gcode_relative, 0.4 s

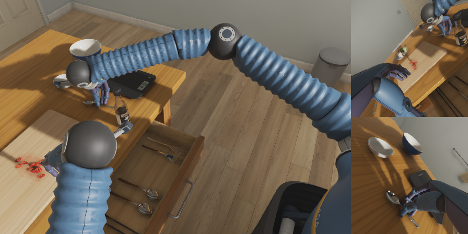R 974 -109 159, -2 7 -100, 34 -94 -7, 4, tips 15 31 144, 23 50 142, 6 50 142, -11 45 138. L 689 243 344, 0 0 -100, -100 0 0, 116, tips 15 27 139, 23 -111 142, 6 -111 142, -10 -112 137. Camera 341 421 917, 31 -59 -74, -89 -46 -1

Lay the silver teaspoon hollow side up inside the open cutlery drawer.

T1 G91 G1 X0.5 Y-0.7 Z34.4 A0.0 B0.0 C0.0 S0.0
T2 G91 G1 X0.5 Y-0.2 Z-0.3
